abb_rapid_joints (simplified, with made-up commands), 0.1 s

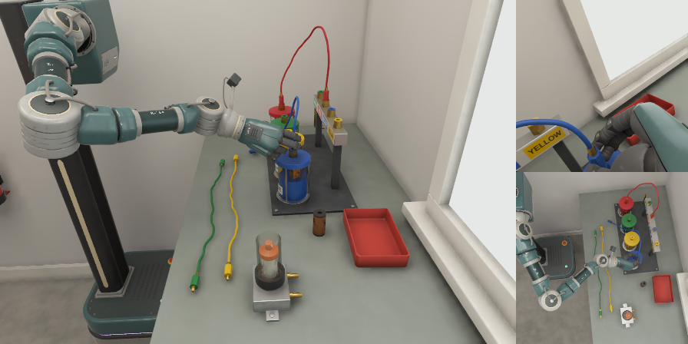R joints 39 66 -59 108 1 -42 145, 624 -271 983, 67 51 -54, 63 -77 5, 10, tips 17 36 124, 24 62 126, 7 61 125, -10 43 56, -22 42 51. Torso joints 748. Base. Camera 539 -1080 1356, 0 87 -49, 100 -2 -5
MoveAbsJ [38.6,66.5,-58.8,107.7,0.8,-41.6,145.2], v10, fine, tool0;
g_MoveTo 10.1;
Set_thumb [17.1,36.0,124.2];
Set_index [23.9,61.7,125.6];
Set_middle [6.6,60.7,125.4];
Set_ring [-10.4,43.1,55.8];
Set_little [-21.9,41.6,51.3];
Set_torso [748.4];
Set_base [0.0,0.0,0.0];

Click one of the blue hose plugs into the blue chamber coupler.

MoveAbsJ [38.8,66.4,-59.0,107.7,1.5,-41.7,144.7], v50, fine, tool0;
g_MoveTo 0.0;
Set_thumb [17.8,59.6,114.3];
Set_index [21.4,47.9,121.0];
Set_middle [5.6,47.9,118.9];
Set_ring [-10.6,43.4,55.6];
Set_little [-21.2,40.7,52.1];
Set_base [0.0,-0.1,0.0];
